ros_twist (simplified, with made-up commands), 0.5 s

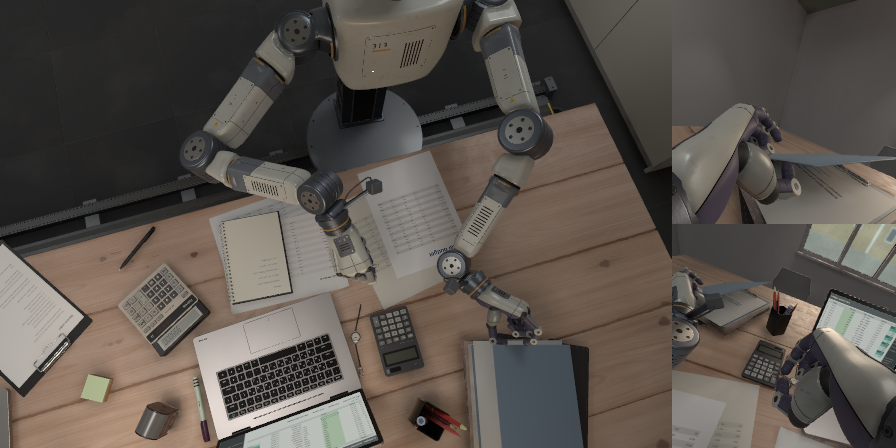R 612 -169 912, 24 34 -91, 97 -1 25, 0, tips 18 35 106, 19 55 108, 7 44 66, -10 42 60, -22 41 54. L 838 106 866, 95 3 -32, -17 -81 -56, 18, tips 17 -24 106, 17 -70 107, 6 -43 74, -10 -40 66, -21 -39 59. Camera 760 -285 1905, -26 6 -96, 21 98 0

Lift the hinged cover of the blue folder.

right_twist: {linear: {x: 0.027, y: 0.026, z: -0.009}, angular: {x: 0.00, y: -0.03, z: -0.01}}
right_gripper: {position: 0.000}
right_thumb: {thumb_x: 0.000, thumb_y: 0.000, thumb_z: 0.000}
right_index: {index_x: 0.000, index_y: 0.000, index_z: 0.000}
right_middle: {middle_x: 0.000, middle_y: 0.000, middle_z: 0.000}
right_ring: {ring_x: 0.000, ring_y: 0.000, ring_z: 0.000}
right_little: {little_x: 0.000, little_y: 0.000, little_z: 0.000}
left_twist: {linear: {x: 0.018, y: 0.024, z: 0.053}, angular: {x: -0.19, y: -0.34, z: 0.18}}
left_gripper: {position: 0.018}
left_thumb: {thumb_x: -0.002, thumb_y: 0.000, thumb_z: 0.000}
left_index: {index_x: 0.000, index_y: 0.000, index_z: 0.000}
left_middle: {middle_x: 0.000, middle_y: 0.000, middle_z: 0.000}
left_ring: {ring_x: 0.000, ring_y: 0.000, ring_z: 0.000}
left_little: {little_x: 0.000, little_y: 0.000, little_z: 0.000}
